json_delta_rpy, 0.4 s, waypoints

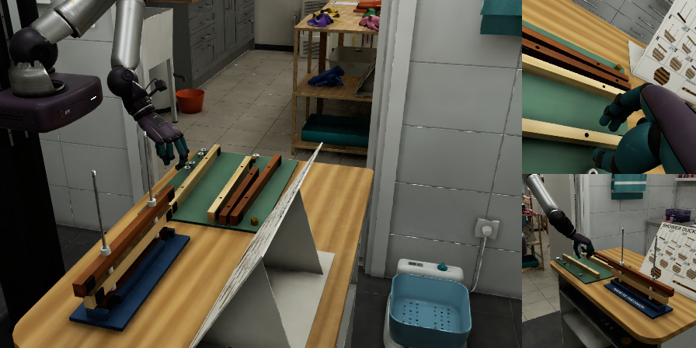R 434 -9 105, 6 5 -100, 96 -29 4, 28, tips 15 25 124, 24 68 125, 7 69 125, -10 40 66, -22 39 60. Base. Camera 1011 -1160 689, -26 86 -44, 96 28 0

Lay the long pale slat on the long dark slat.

{"arm": {"position": {"x": 13.5, "y": 79.2, "z": -24.3}, "rotation": {"roll": -3.1, "pitch": 0.2, "yaw": 16.2}, "thumb": {"thumb_x": 0.2, "thumb_y": 0.1, "thumb_z": 0.0}, "index": {"index_x": 0.0, "index_y": -0.2, "index_z": 0.0}, "middle": {"middle_x": 0.0, "middle_y": -0.2, "middle_z": -0.1}, "ring": {"ring_x": 0.0, "ring_y": 0.1, "ring_z": -0.7}, "little": {"little_x": 0.2, "little_y": 0.0, "little_z": 0.0}}, "base": {"forward": 0.0, "left": 0.1, "turn_left": 0.0}}
